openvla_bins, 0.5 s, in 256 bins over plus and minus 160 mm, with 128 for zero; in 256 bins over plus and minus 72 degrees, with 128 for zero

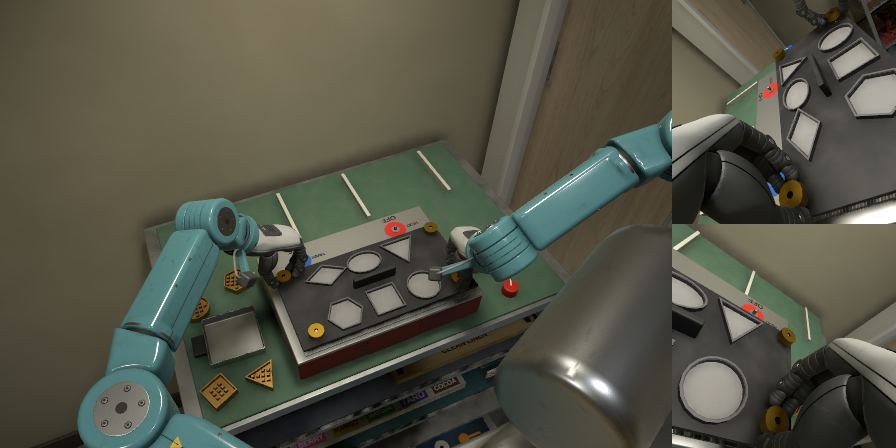R 212 89 927, 3 68 73, 0 -73 68, 24, tips 14 26 125, 24 65 125, 6 65 125. L -91 90 941, 1 69 72, -74 49 -46, 24, tips 15 -27 125, 24 -66 125, 6 -66 125. Base. Camera 1683, -3 -68 -73

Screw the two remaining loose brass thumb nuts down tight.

128 128 128 125 70 66 76 129 128 128 128 129 128 128 129 128 128 128 128 126 70 67 75 128 129 127 128 128 128 128 127 128 128 128 128
